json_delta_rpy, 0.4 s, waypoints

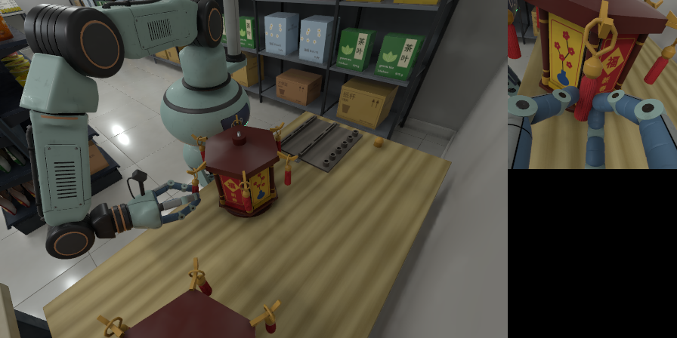R 219 -328 117, 31 91 -29, 87 -39 -29, 12, tips 0 -23 147, 8 4 143, -5 8 147. Base. Camera 592 -515 562, -47 55 -69, 80 59 -8

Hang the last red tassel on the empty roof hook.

{"arm": {"position": {"x": 0.0, "y": -0.2, "z": -0.3}, "grip": 0.33, "thumb": {"thumb_x": 0.0, "thumb_y": -14.6, "thumb_z": -0.8}, "index": {"index_x": 16.4, "index_y": 9.9, "index_z": 2.3}, "middle": {"middle_x": -23.6, "middle_y": 10.2, "middle_z": -0.7}}, "base": {"forward": 0.0, "left": -0.1, "turn_left": 0.0}}
